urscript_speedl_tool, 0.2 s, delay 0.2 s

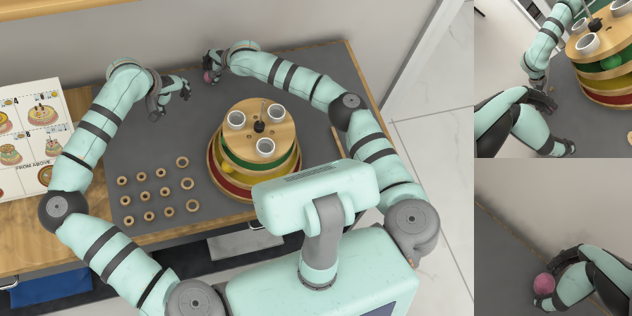R -15 1185 855, -24 97 -9, -35 0 94, 41, tips 13 12 105, 20 65 105, 6 66 106. L -99 1042 663, 0 100 0, -71 0 -70, 53, tips 13 -6 105, 20 -72 106, 5 -71 105. Base. Camera 1226, 4 89 45, 100 -5 0

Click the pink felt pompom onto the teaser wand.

speedl(in_tool([0.000, 0.000, 0.000, 0.00, 0.00, 0.00]), a=5) # right
rq_move(170) # right
set_thumb([0.000, 0.021, 0.000]) # right
set_index([0.000, -0.017, 0.000]) # right
set_middle([0.000, -0.015, -0.003]) # right
speedl(in_tool([0.002, 0.000, -0.001, 0.00, 0.00, 0.00]), a=5) # left
rq_move(88) # left
set_thumb([0.000, 0.000, 0.000]) # left
set_index([0.000, 0.000, 0.000]) # left
set_middle([0.000, 0.000, 0.000]) # left
set_base([0.000, 0.000, 0.00])
